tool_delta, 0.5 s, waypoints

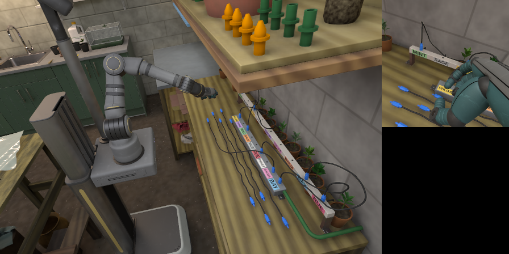R 13 615 1050, -6 85 53, 99 0 12, 10, tips 14 23 91, 14 56 91, 5 36 62. Base. Camera 814, -8 60 80, 99 13 0

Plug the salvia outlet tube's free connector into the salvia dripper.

R456491668500500501499t500500500i501499500m500500500 B500500500
